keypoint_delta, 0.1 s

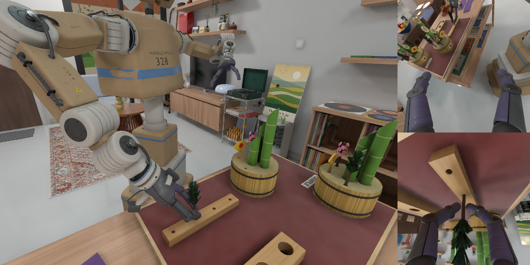R -5 358 360, 62 76 18, -27 0 96, 9, tips 0 -14 146, 0 12 146. L 132 133 976, -14 65 -75, -83 33 45, 126, tips 0 75 146, 0 -74 147. Base. Camera 421, 1 39 92, 100 -2 0

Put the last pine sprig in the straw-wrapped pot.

R499500500501501493497501506t500497500i500504500 L500500500500500500500500500 B500500500
